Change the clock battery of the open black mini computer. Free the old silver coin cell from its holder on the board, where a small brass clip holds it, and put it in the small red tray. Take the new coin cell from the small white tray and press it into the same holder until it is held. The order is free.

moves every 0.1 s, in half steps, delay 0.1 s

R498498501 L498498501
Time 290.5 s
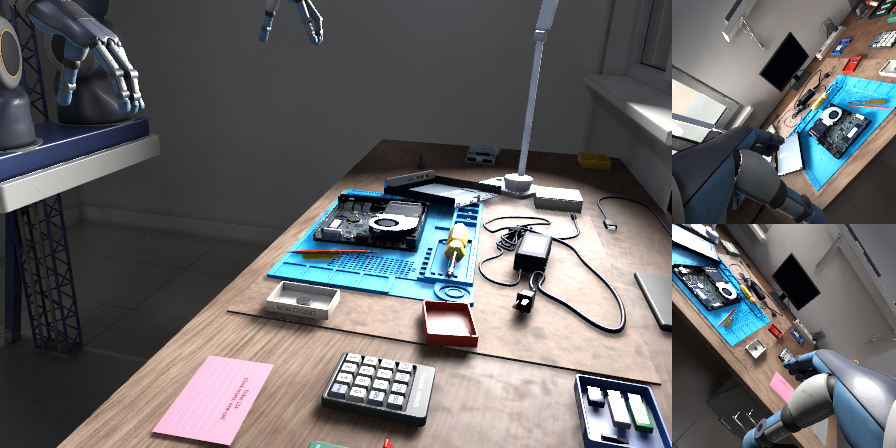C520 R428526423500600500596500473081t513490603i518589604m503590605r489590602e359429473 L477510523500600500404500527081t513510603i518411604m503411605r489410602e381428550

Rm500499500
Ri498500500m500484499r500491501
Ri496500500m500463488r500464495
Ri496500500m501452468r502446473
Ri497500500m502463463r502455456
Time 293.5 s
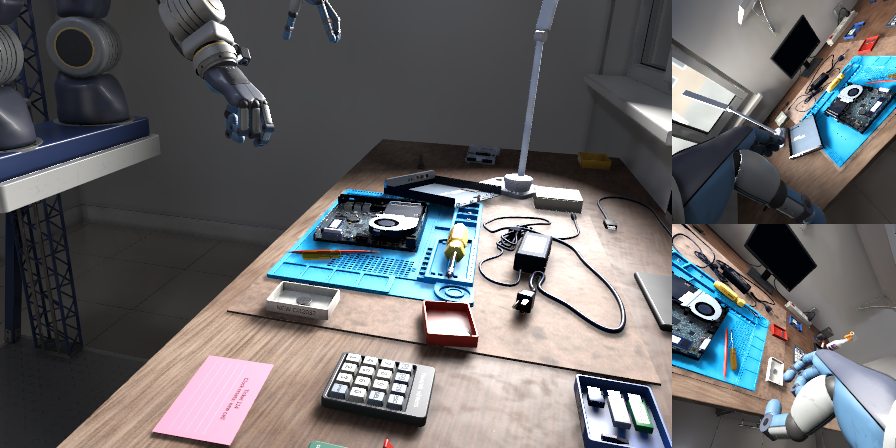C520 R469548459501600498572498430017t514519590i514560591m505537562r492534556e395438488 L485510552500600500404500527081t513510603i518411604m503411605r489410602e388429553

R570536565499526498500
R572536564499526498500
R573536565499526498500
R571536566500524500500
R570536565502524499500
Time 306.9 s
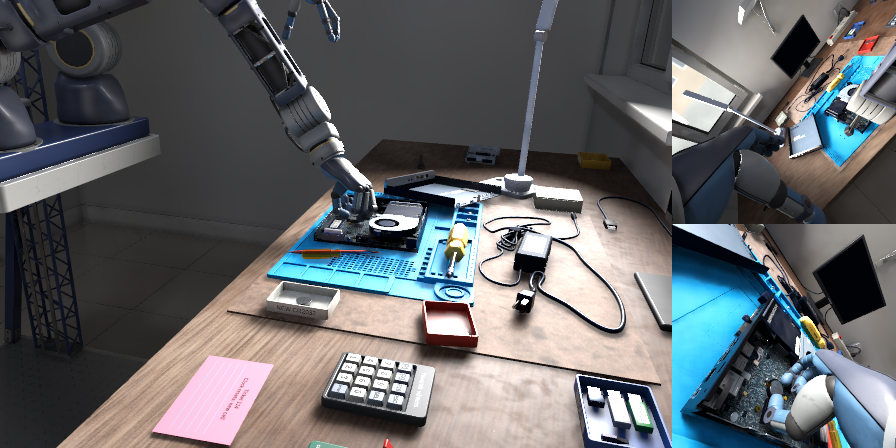C520 R508588493497599489585497447006t514525590i515552591m505537559r492534553e432481505 L485510552500600500404500527081t513510603i518411604m503411605r489410602e387429553

Rt504525484i506477483m500500497r500500498
Rr500500498
Rm500500497r500500498
Ri506476483r500500498
Rm500500498r500500498
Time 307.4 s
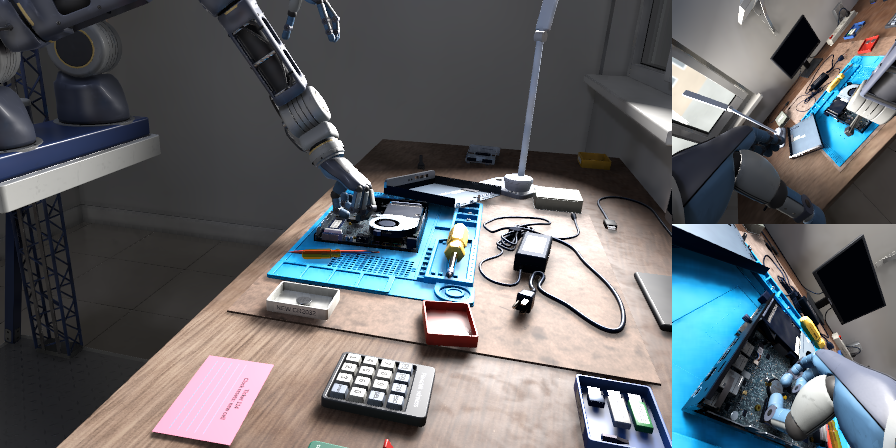C520 R508588493497599489585497447006t515526591i515552591m506537556r492534551e432481505 L485510552500600500404500527081t513510603i518411604m503411605r489410602e387429553

Rt504525482i506476482m500500498r500500498
hold
R498500501496500500500
R498498501489502502500t503525482m500501499r500501499
R498498501486512499500
R498496501486520497500
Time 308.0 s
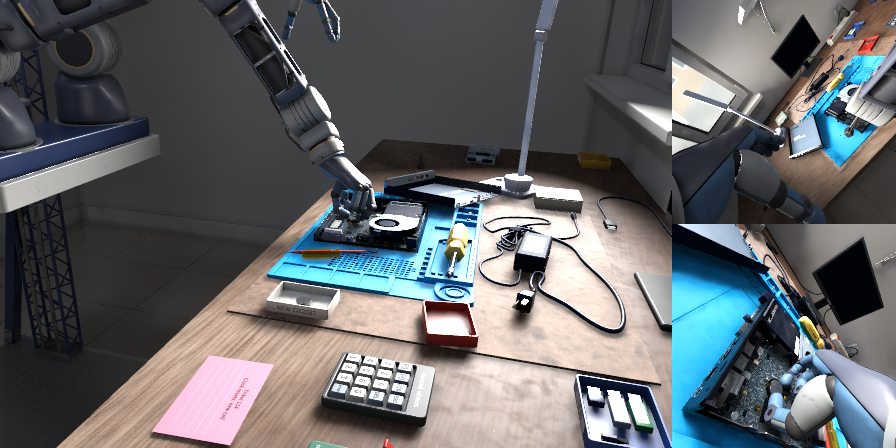C520 R508588493496599485584495446006t515526591i515552592m506537553r492534548e432482507 L485510552500600500404500527081t513510603i518411604m503411605r489410602e387429553

R498496501485526495500
R498496501485528495500r500501499
R497494499487526494500
R497494499489526493500
R497494499495528491500
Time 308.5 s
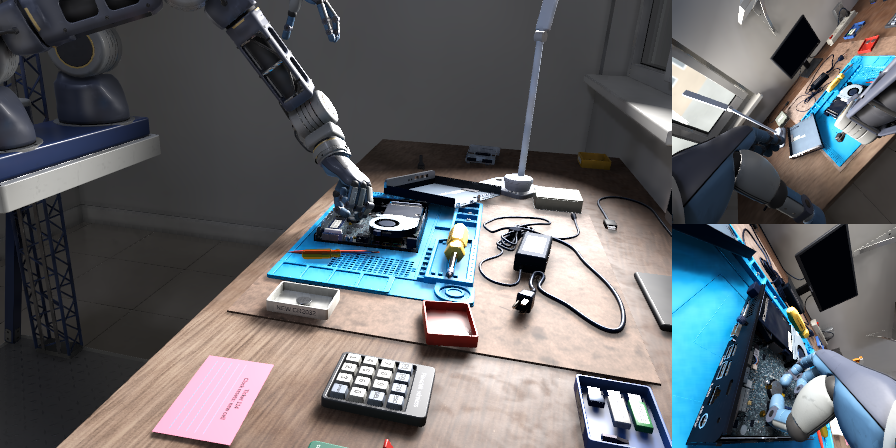C520 R508587493496597474571485431006t513526591i515552592m506538553r492536547e433487512 L485510552500600500404500527081t513510603i518411604m503411605r489410602e387429554

R497494499499524491500t504520487i505481487
R497496499500514493500t501507496i501492496
Rt500499500i500501500
Rt499496500i500503500
Rt499494500i499506500
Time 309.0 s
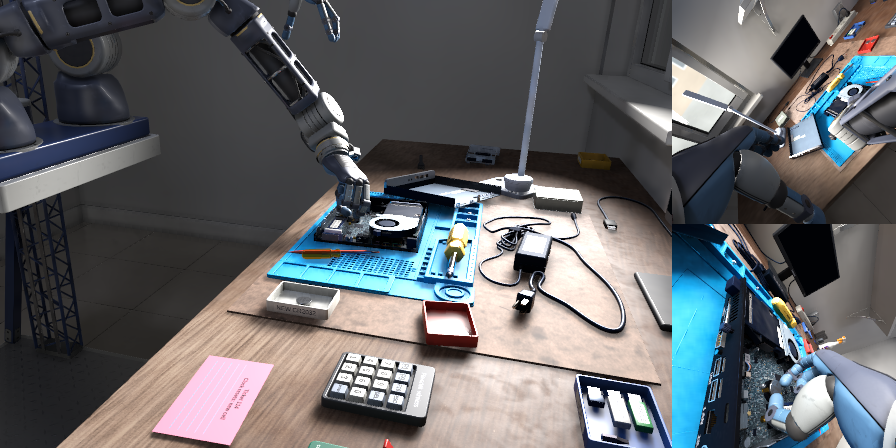C520 R508586492497596473557479421006t514526591i515552593m506538553r492536547e434491514 L485510552500600500404500527081t513510603i518411604m503411605r489410602e387429553

Rt500495500m500499504r500499504
Rt501498499i500502499m500500505r500498505
Rt501501499m500500505r500498507
Rm500500505
Rt500501500m500499504r500500504
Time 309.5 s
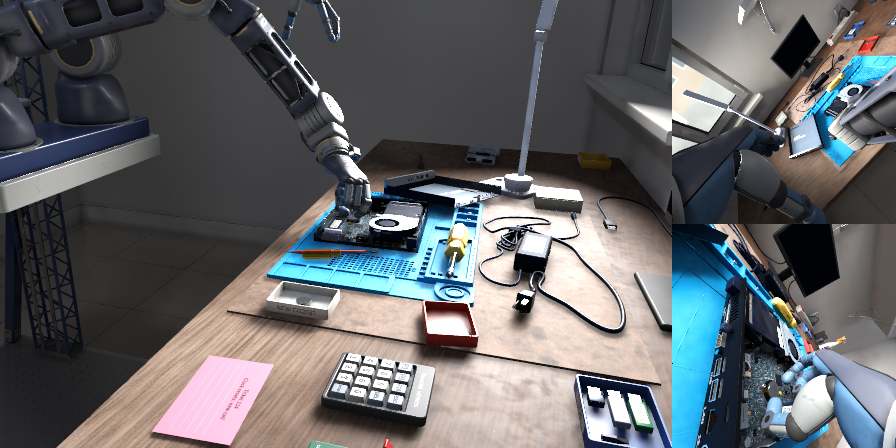C520 R508586493497596473557479421013t514522590i514557592m506538558r492534553e434491514 L485510552500600500404500527081t513510603i518411604m503411605r489410602e387429554

Rm500499504
hold
hold
R500500500512500500500
R500504500523500500500e501482476
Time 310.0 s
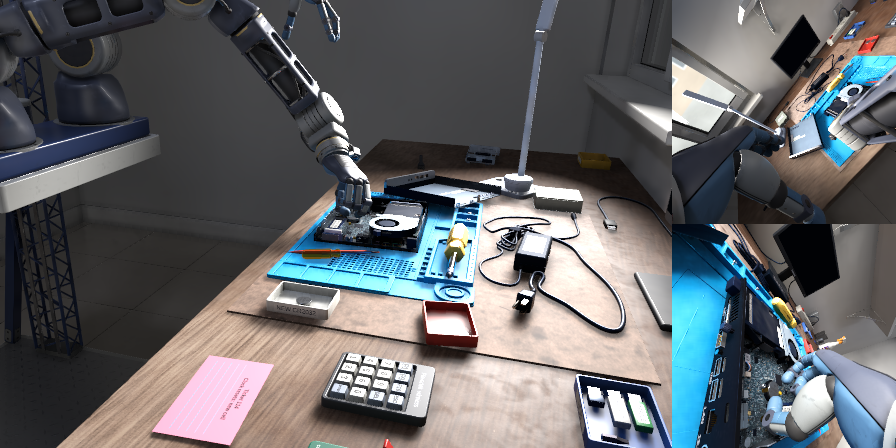C520 R508587493497597476557482420012t514522591i514557591m506536562r492534555e434490512 L485510552500600500404500527081t513510603i518411604m503411605r489410602e387429553

R502504499529498501500
R500506500526498500500
R500502500516498499500
hold
hold
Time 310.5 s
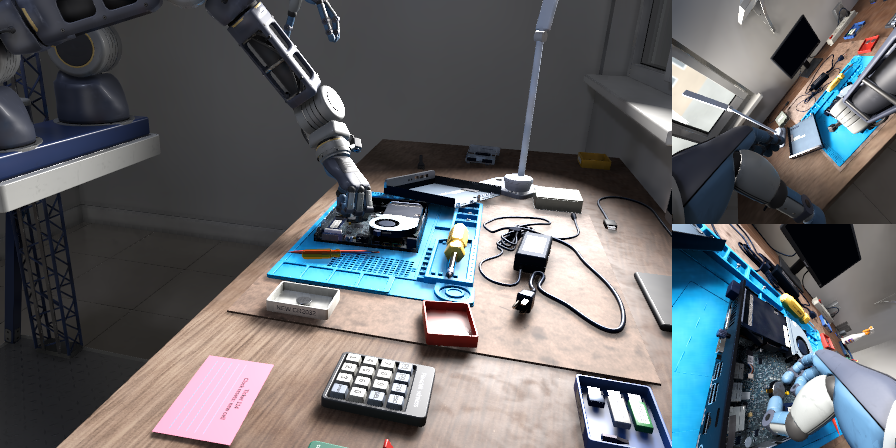C520 R508588493497600493559496419011t514523590i514557591m506536562r492534555e434486506 L485510552500600500404500527081t513510603i518411604m503411605r489410602e387429554

Rt500504500i500495500
hold
hold
Rt500501500i500500499
Rt501501499i501497499
Rt501502498i501496498m500500498r500500498
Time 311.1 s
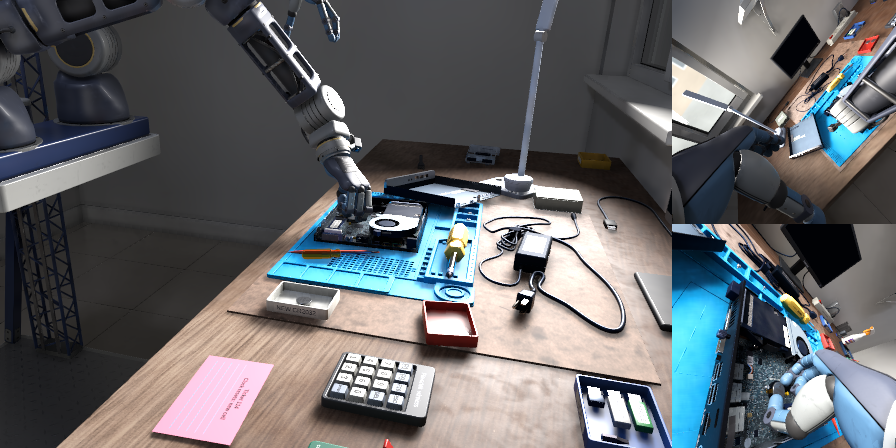C520 R508588493497600493559496419007t514525591i515554592m506536562r492534555e434486506 L485510552500600500404500527081t513510603i518411604m503411605r489410602e387429554

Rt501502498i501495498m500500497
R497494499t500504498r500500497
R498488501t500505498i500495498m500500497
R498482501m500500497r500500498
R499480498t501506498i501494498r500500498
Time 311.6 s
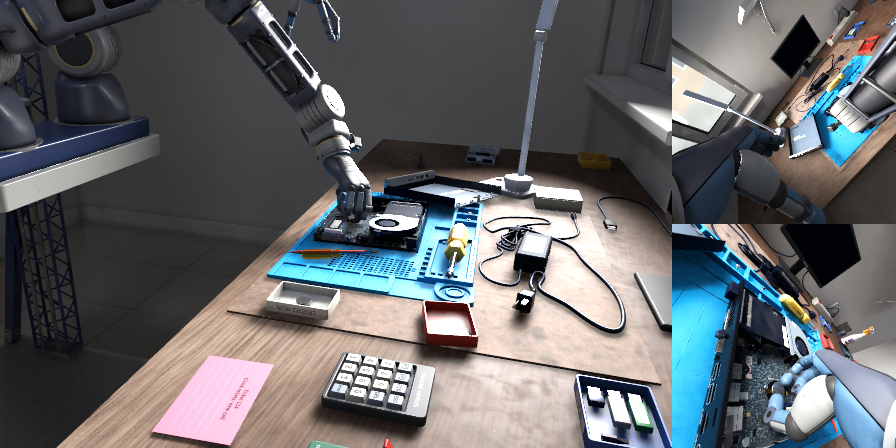C520 R508587493497600493559496419007t514525590i515553591m506537559r492534553e434485506 L485510552500600500404500527081t513510603i518411604m503411605r489410602e387429554

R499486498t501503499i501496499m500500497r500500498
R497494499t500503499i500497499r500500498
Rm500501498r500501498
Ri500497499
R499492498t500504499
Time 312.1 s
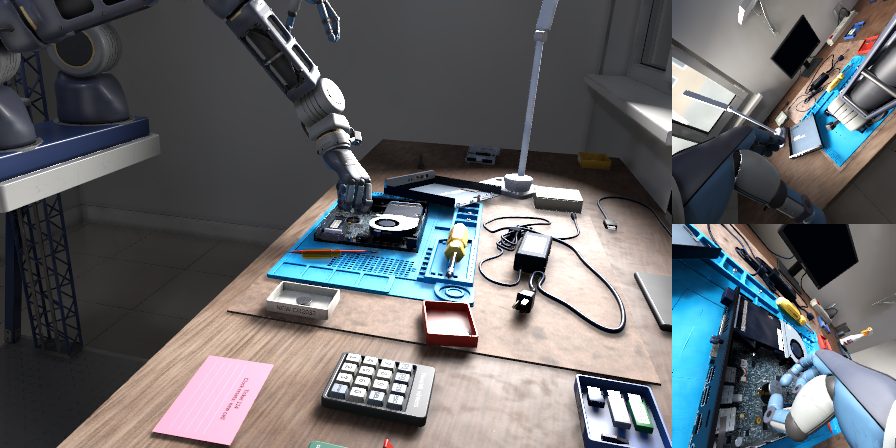C520 R508585493497600493559496419007t514525590i515552591m506537555r492534550e433484505 L485510552500600500404500527081t513510603i518411604m503411605r489410602e387429554

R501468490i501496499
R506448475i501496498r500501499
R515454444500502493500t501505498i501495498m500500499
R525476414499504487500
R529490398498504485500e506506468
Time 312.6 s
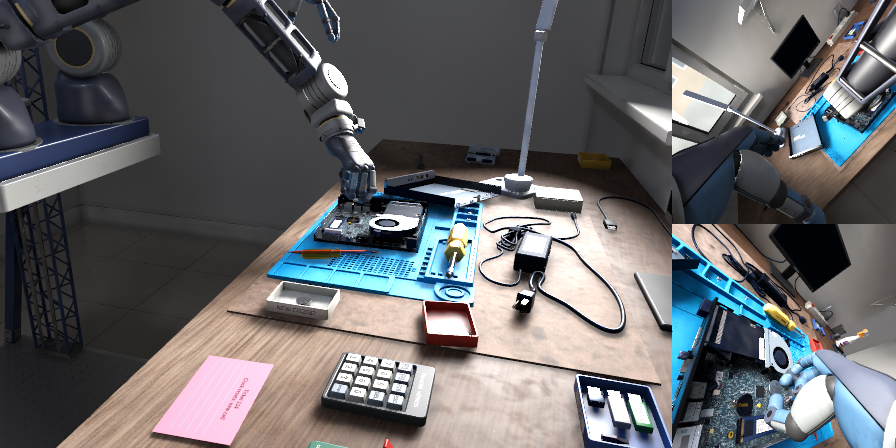C520 R510577487499600493558495419007t514525591i515552592m506538554r492536548e432479501 L485510552500600500404500527081t513510603i518411604m503411605r489410602e387429553

R531496394498502485500e511514468
R531498394498502485500e512518462
R529498395499504487500e513522457
R529500395499504487500
R529498395498502485500
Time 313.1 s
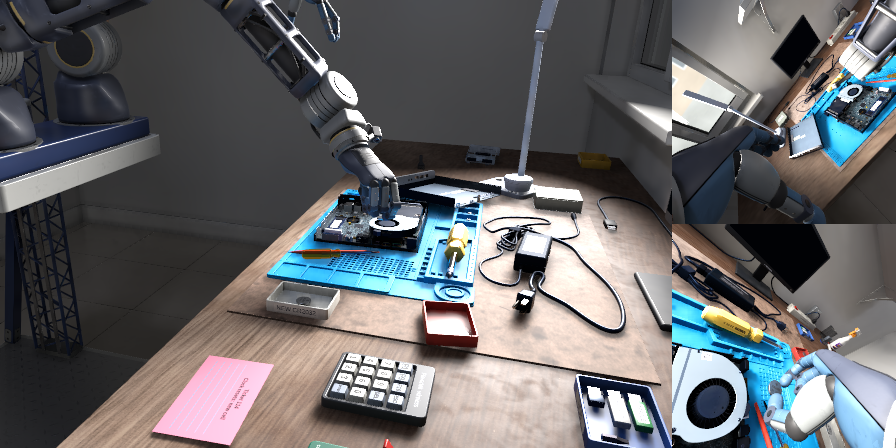C520 R519576459511599491554486417007t515525591i515552592m506537554r492536548e435482491 L485510552500600500404500527081t513510603i518411604m503411605r489410602e387429554

R529498395498502485500
R530496397498502485500
R529498395498504485500
R529498395498504485500
R528502401499502487500
